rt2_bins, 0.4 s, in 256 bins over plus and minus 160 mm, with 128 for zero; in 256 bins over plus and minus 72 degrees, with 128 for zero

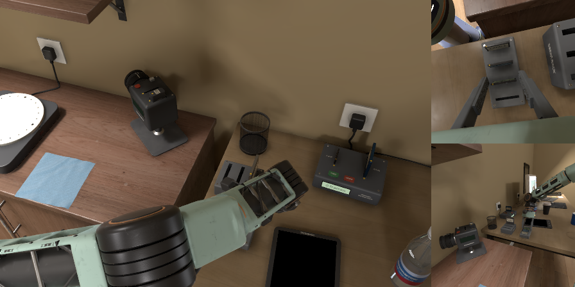R 548 -11 37, -32 32 -89, 71 71 0, 53. Camera 294 -475 912, 29 61 -74, 90 -44 -1

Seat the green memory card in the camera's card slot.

0 128 128 128 128 128 128 214
